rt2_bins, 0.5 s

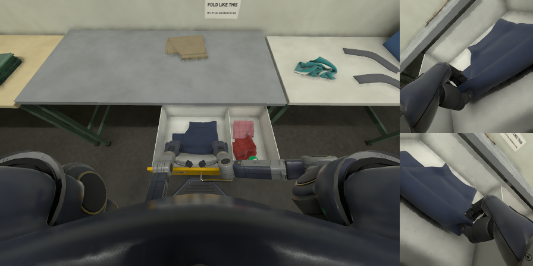R 339 -91 731, 13 0 -99, 99 6 13, 2, tips 17 42 122, 20 60 125, 4 59 125, -13 54 122, -27 56 109. L 340 125 731, 14 0 -99, -99 8 -14, 3, tips 17 -43 122, 21 -62 125, 4 -60 125, -13 -55 122, -28 -57 109. Base. Head 0 64. Camera 94 -1 1476, 44 0 -90, 0 -100 0

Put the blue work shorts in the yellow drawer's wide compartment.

0 119 128 105 128 141 128 255 128 128 128 128 128 128 128 128 128 128 128 128 128 128 128 119 128 105 128 142 128 255 128 128 128 128 128 128 128 128 128 128 128 128 128 128 128 128 128 128 128 128
